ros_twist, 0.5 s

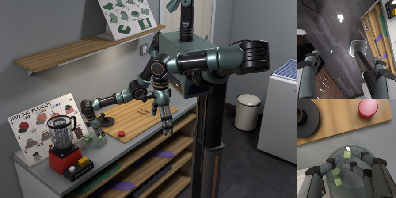R 452 -367 47, -26 -17 -95, -30 95 -8, 15, tips 0 -24 146, 12 23 147, -12 -6 136. L 314 326 506, 0 0 -100, 0 -100 0, 126, tips 0 75 145, 12 -74 147, -12 -74 147. Base. Camera 712 1313 1158, -30 -84 -46, -94 34 -2

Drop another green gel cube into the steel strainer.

right_twist: {linear: {x: -0.001, y: 0.000, z: -0.046}, angular: {x: 0.00, y: 0.01, z: -0.01}}
right_gripper: {position: 0.016}
right_thumb: {thumb_x: 0.000, thumb_y: 0.000, thumb_z: 0.000}
right_index: {index_x: 0.000, index_y: 0.000, index_z: 0.000}
right_middle: {middle_x: 0.000, middle_y: 0.000, middle_z: 0.000}
left_twist: {linear: {x: 0.000, y: 0.000, z: 0.000}, angular: {x: 0.00, y: 0.00, z: 0.00}}
left_gripper: {position: 0.126}
left_thumb: {thumb_x: 0.000, thumb_y: 0.000, thumb_z: 0.000}
left_index: {index_x: 0.000, index_y: 0.000, index_z: 0.000}
left_middle: {middle_x: 0.000, middle_y: 0.000, middle_z: 0.000}
cmd_vel: {linear: {x: 0.000, y: 0.000}, angular: {z: 0.000}}
